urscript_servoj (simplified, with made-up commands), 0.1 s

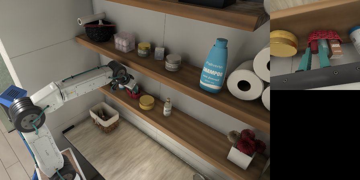R joints -5 -9 99 5 57 -11, 756 32 467, 52 12 -84, -25 97 -1, 19. Camera 261 -733 1137, 44 67 -59, 83 -56 -2
servoj([-0.0857, -0.1535, 1.7355, 0.0942, 0.9998, -0.1928])
rq_move(211)

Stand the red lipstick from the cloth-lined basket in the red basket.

servoj([-0.0851, -0.1535, 1.7364, 0.0949, 1.0000, -0.1938])
rq_move(195)
